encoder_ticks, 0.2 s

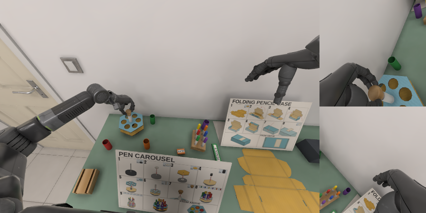R joints 88 70 -51 117 87 -92 30, 404 -300 459, 0 0 -100, 97 26 0, 96, tips 15 -12 123, 21 106 124, 4 106 125, -13 107 122, -28 104 102. L joints 52 53 -57 98 67 -57 1, 510 235 174, 0 1 -100, -81 59 0, 25, tips 15 -27 124, 24 -67 125, 7 -67 125, -10 -43 56, -22 -42 50. Torso joints 397. Base. Head 5 46. Camera 71 7 690, 69 6 -72, 9 -100 0
3051,2847,1463,3376,3036,1006,2389,96,15,-12,123,21,106,124,4,106,125,-13,107,122,-28,104,102,2635,2652,1405,3159,2814,1400,2059,25,15,-27,124,24,-67,125,7,-67,125,-10,-43,56,-22,-42,50,397,0,0,2048,2105,2572

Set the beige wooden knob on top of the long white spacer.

3051,2846,1463,3376,3036,1006,2389,96,15,-12,123,21,106,124,4,106,125,-13,107,122,-28,104,102,2667,2619,1406,3033,3052,1344,1636,11,16,-45,119,23,-58,123,6,-59,122,-10,-43,56,-22,-42,50,397,0,0,2048,2105,2571
